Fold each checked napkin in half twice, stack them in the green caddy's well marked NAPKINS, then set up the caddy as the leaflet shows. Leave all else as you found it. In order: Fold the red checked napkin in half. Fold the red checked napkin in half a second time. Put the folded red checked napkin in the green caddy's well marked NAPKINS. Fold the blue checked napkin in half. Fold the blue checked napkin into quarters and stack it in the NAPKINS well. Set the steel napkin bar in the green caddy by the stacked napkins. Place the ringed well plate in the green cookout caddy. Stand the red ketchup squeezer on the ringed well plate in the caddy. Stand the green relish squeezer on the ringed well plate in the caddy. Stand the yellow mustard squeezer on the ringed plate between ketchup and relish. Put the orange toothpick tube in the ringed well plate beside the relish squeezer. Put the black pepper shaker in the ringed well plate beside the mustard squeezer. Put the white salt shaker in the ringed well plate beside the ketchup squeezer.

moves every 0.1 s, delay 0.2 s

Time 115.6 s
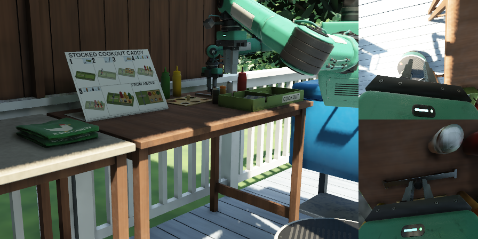C512 R544580782500600500573500431023e636512779 L539533569500600500460500592030e575511489

hold
hold
R501499500500500500492
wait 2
R501492500
R501483499499501501500e500490499
R502468495498501503500e504485501
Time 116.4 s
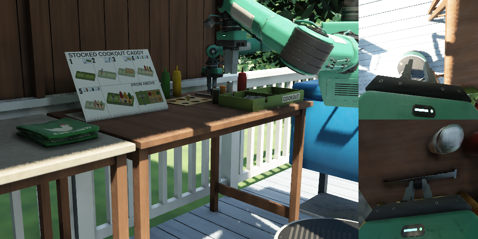C512 R544580782500600500573500431021e636511779 L539533569500600500460500592030e575511489

R506457490498501503500
R513452479497501504500
R520458467497501505500
R526470456497501504500
